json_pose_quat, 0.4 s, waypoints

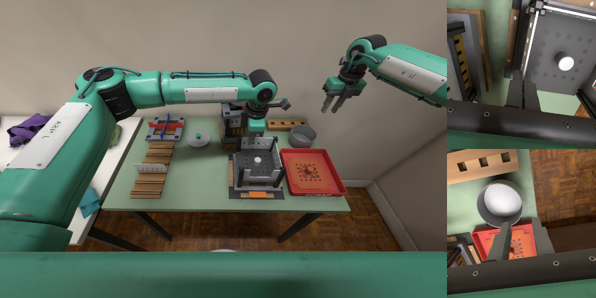R 657 -415 185, 1 0 -100, -1 -100 0, 30. L 539 -102 136, 0 0 -100, -100 2 0, 1. Base. Head 0 50. Camera 133 -2 575, 64 0 -77, 0 -100 0
{"right": {"position": [0.657, -0.415, 0.185], "rotation": [0.000, -1.000, 0.006, -0.004], "gripper": 0.030}, "left": {"position": [0.539, -0.102, 0.136], "rotation": [0.001, -0.701, 0.713, -0.001], "gripper": 0.001}, "base": [0.000, 0.000, 0.000], "head": [-0.001, 0.874]}

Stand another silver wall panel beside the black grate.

{"right": {"position": [0.657, -0.414, 0.184], "rotation": [0.001, -1.000, 0.006, -0.007]}, "left": {"position": [0.539, -0.102, 0.126], "rotation": [0.000, -0.702, 0.713, 0.001], "gripper": 0.026}}
